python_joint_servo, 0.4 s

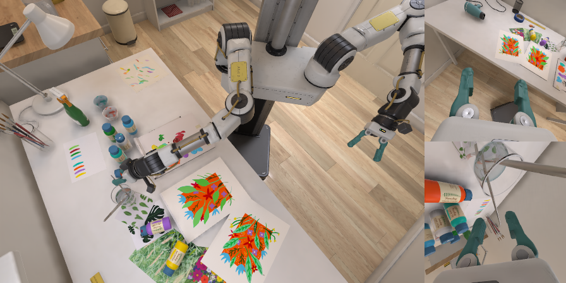R joints -19 97 -77 74 -118 -29 -113, 557 -504 158, 19 -76 -63, 94 -5 34, 35. L joints 129 69 87 143 136 -21 -41, 372 301 296, 74 -36 -57, -43 -90 1, 72. Torso joints 703. Camera 748 -167 909, -46 -4 -89, -16 99 4
right.servo_j([-0.325, 1.699, -1.339, 1.289, -2.066, -0.514, -1.969])
right.gripper.move(0.035)
left.servo_j([2.253, 1.212, 1.522, 2.493, 2.365, -0.368, -0.712])
left.gripper.move(0.072)
torso.move(0.703)

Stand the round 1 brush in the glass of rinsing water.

right.servo_j([-0.373, 1.691, -1.341, 1.329, -2.069, -0.524, -1.960])
